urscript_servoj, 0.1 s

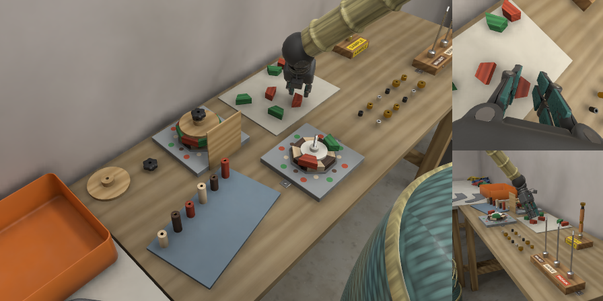R joints 124 4 32 94 -87 -46 -70, 866 -40 65, 44 -24 -86, -46 -89 0, 32. Torso joints 585. Camera -130 351 865, 69 -11 -71, -18 -98 -2
servoj([2.1567, 0.0705, 0.5564, 1.6423, -1.5153, -0.8015, -1.2296])
rq_move(182)
set_torso([0.585])

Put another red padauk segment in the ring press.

servoj([2.1540, 0.0684, 0.5545, 1.6419, -1.5181, -0.7991, -1.2258])
